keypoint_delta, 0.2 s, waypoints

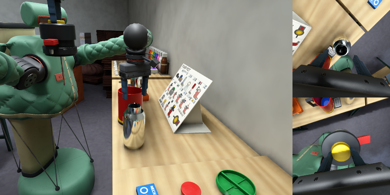R -347 -18 753, 0 100 0, 14 0 -99, 54. L -33 236 648, 0 100 0, -79 0 -62, 78. Base. Camera 467, 2 36 93, 100 -4 0

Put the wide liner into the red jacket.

R500499500501500489498500509 L498516499505499503497499498 B500500500
